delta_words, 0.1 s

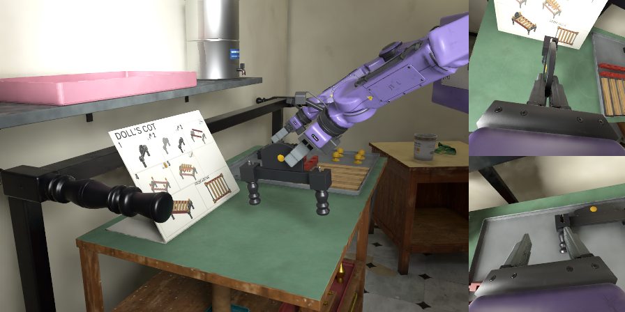R 173 335 1621, -72 65 24, 36 5 93, 66. L 138 243 935, -53 71 47, 52 -16 84, 14. Base. Camera 1204, 0 25 97, 100 1 0

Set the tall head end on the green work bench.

R left 16 down 26 away 38 tipaway 1 cw 4 tipright 4 L left 6 down 33 near 38 tipnear 7 ccw 5 tipleft 4 close 14 B500500500
